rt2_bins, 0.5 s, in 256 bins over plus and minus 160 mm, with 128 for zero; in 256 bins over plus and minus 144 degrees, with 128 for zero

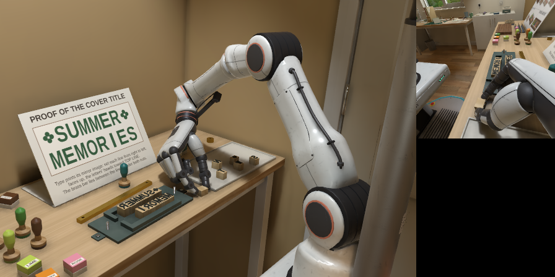R 469 -43 20, -64 4 -77, 3 100 3, 9, tips 23 44 176, 22 86 178, 9 62 97, -14 57 86, -30 57 78. Base. Camera -209 731 571, 60 -71 -37, -75 -66 5

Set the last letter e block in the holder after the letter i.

0 128 128 140 128 128 128 255 128 126 128 127 130 128 128 128 123 128 129 124 127 130 124 128 128 128
